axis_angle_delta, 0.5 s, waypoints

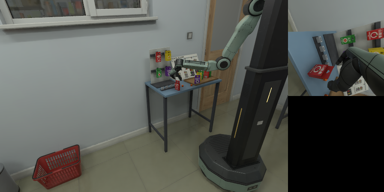R 449 389 126, 25 -54 -80, 90 44 -2, 44, tips 19 13 148, 19 100 150, 8 53 90, -13 49 80. Base. Camera -875 985 622, 89 -16 -43, -21 -98 -8

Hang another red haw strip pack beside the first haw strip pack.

position: -0.1 -0.2 -4.6; rotation: -0.12 -0.25 -0.96 6.1; gripper: 4.4; thumb: 0.0 0.0 0.0; index: 0.0 0.0 0.0; middle: 0.0 0.0 -0.1; ring: 0.0 0.0 -0.1
